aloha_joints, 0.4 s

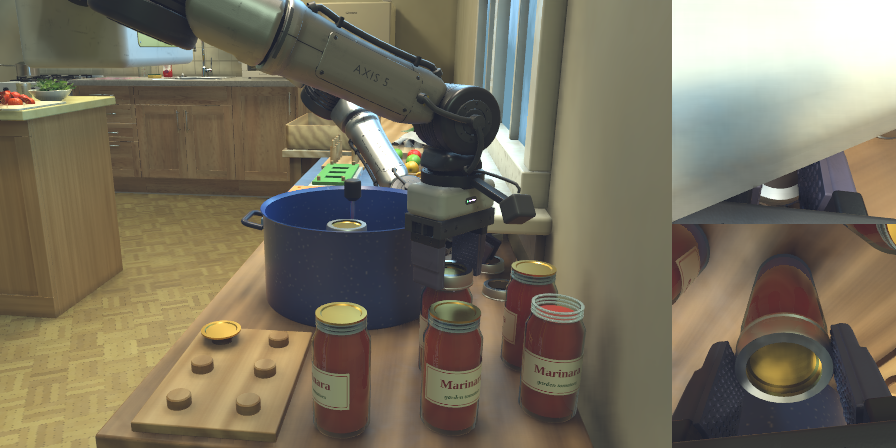R joints 76 50 -102 75 87 -66 69, 577 -394 131, 0 0 -100, -67 -74 0, 57. L joints 57 6 -106 51 -38 -26 -57, 666 -36 37, 81 -45 -38, -49 -87 -1, 23. Torso joints 407. Base. Camera 535 -1065 378, -13 95 -28, 99 13 0
[0.992, 0.101, -1.849, 0.889, -0.668, -0.453, -0.990, 0.24, 1.332, 0.866, -1.778, 1.308, 1.512, -1.155, 1.208, 0.60, 0.407, 0.000, 0.000, 0.000]

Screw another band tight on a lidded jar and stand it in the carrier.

[0.999, 0.237, -1.932, 1.254, -0.562, -0.694, -1.105, 0.26, 1.321, 0.864, -1.773, 1.304, 1.515, -1.147, 2.087, 0.50, 0.408, 0.000, 0.000, 0.000]
